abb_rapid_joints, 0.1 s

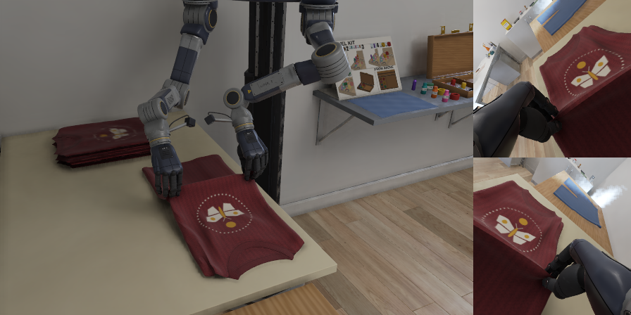R joints 9 42 -23 56 36 -62 -35, 638 -104 876, 2 1 -100, 76 65 2, 2, tips 16 33 125, 21 50 126, 4 50 125, -13 47 122, -28 49 109. L joints 11 76 -116 85 45 -87 130, 491 76 876, 2 2 -100, -76 -65 -2, 3, tips 15 -32 125, 21 -49 125, 2 -49 126, -13 -47 122, -28 -49 109. Torso joints 652. Base. Camera 1591 337 1505, -86 -23 -45, -26 96 0
T_ROB_R: MoveAbsJ [9.2,41.8,-23.4,55.9,35.8,-62.2,-34.7], vmax, fine, tool0;
T_ROB_R: g_MoveTo 2.2;
T_ROB_R: Set_thumb [15.8,32.6,124.9];
T_ROB_R: Set_index [21.3,49.9,125.5];
T_ROB_R: Set_middle [3.9,49.8,125.4];
T_ROB_R: Set_ring [-12.9,47.0,121.9];
T_ROB_R: Set_little [-27.9,49.1,109.2];
T_ROB_L: MoveAbsJ [10.6,76.1,-115.7,85.4,44.6,-86.9,129.8], vmax, fine, tool0;
T_ROB_L: g_MoveTo 2.5;
T_ROB_L: Set_thumb [15.2,-31.5,124.7];
T_ROB_L: Set_index [21.1,-49.4,125.4];
T_ROB_L: Set_middle [1.8,-48.6,126.1];
T_ROB_L: Set_ring [-12.7,-47.2,121.9];
T_ROB_L: Set_little [-27.9,-49.3,109.5];
Set_torso [652.3];
Set_base [0.0,0.0,0.0];

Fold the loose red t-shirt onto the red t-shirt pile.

T_ROB_R: MoveAbsJ [9.2,42.6,-23.2,57.8,35.5,-64.2,-33.2], vmax, fine, tool0;
T_ROB_R: g_MoveTo 0.0;
T_ROB_R: Set_thumb [19.5,67.7,109.0];
T_ROB_R: Set_index [19.1,31.2,116.3];
T_ROB_R: Set_middle [4.9,41.2,121.1];
T_ROB_R: Set_ring [-12.8,47.5,121.7];
T_ROB_R: Set_little [-27.8,49.1,109.2];
T_ROB_L: MoveAbsJ [11.4,77.8,-114.2,87.2,45.4,-88.6,128.9], vmax, fine, tool0;
T_ROB_L: g_MoveTo 0.0;
T_ROB_L: Set_thumb [19.2,-66.2,109.7];
T_ROB_L: Set_index [18.8,-30.5,116.3];
T_ROB_L: Set_middle [4.8,-38.6,120.7];
T_ROB_L: Set_ring [-12.6,-47.6,121.7];
T_ROB_L: Set_little [-27.8,-49.3,109.4];
Set_base [0.0,-0.2,0.0];
